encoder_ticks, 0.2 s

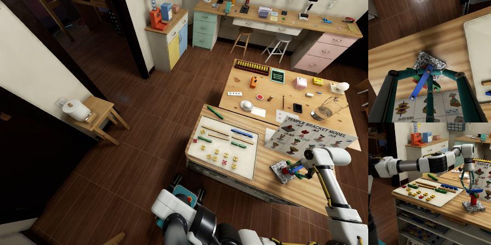R joints 118 67 -111 93 93 -92 -27, 584 -526 147, -3 -10 -99, 63 77 -10, 10, tips 0 -19 200, 7 5 198, -6 5 198. Torso joints 259. Base. Camera 138 22 1005, 41 25 -88, 50 -87 -1
3391,2815,789,3107,3103,998,1742,10,0,-19,200,7,5,198,-6,5,198,259,0,0,2048

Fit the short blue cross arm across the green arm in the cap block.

3383,2817,788,3110,3100,1008,1747,0,0,-4,195,7,-5,196,-6,-5,196,259,0,0,2048
